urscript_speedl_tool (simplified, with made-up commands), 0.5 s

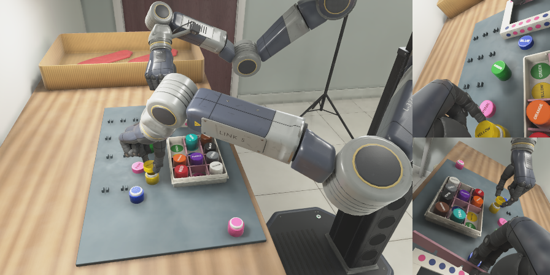R -86 426 790, 15 98 -12, -3 -12 -99, 0, tips 15 39 124, 24 52 125, 6 52 125, -10 43 56, -22 41 51. L -111 450 540, 0 100 0, 67 0 -74, 14, tips 15 -27 124, 15 -68 125, 6 -45 62, -10 -42 56, -22 -42 51. Base. Camera 513, 1 57 82, 100 -3 0

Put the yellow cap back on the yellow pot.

right: speedl(in_tool([0.000, 0.000, 0.000, 0.00, 0.00, 0.00]), a=5)
right: rq_move(255)
right: set_thumb([0.000, 0.000, 0.000])
right: set_index([0.000, 0.000, 0.000])
right: set_middle([0.000, 0.000, 0.000])
right: set_ring([0.000, 0.000, 0.000])
right: set_little([0.000, 0.000, 0.000])
left: speedl(in_tool([0.004, 0.000, 0.019, 0.00, 0.00, 0.00]), a=5)
left: rq_move(255)
left: set_thumb([0.000, 0.000, 0.000])
left: set_index([0.000, 0.000, 0.000])
left: set_middle([0.000, 0.000, 0.000])
left: set_ring([0.001, -0.003, -0.002])
left: set_little([0.000, 0.000, 0.000])
set_base([0.000, 0.000, 0.000])
